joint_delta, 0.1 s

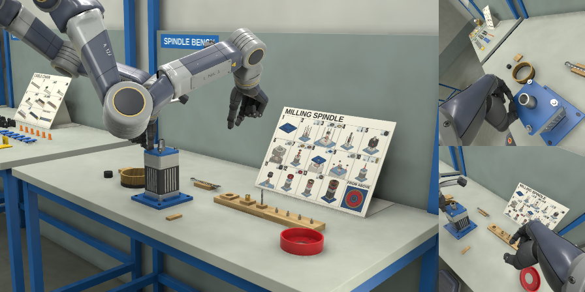R joints 77 40 -55 88 68 -84 -21, 465 -350 1152, -8 33 -94, 96 26 1, 12, tips 15 28 125, 15 66 125, 6 44 74, -10 40 66, -21 39 60. L joints -7 55 -85 55 34 -104 142, 477 33 1009, 0 0 -100, -24 -97 0, 0, tips 17 -35 106, 19 -56 108, 6 -44 68, -10 -41 61, -22 -40 55. Torso joints 842. Base. Camera -478 -1222 1382, 70 68 -22, 70 -71 1

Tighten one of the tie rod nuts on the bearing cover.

R500500500499500500500499t500500500i500500500m500500500r500500500l501500500 L591503387638439578364500t501492497i501508496m500499499r500499499l501500499 B500500500
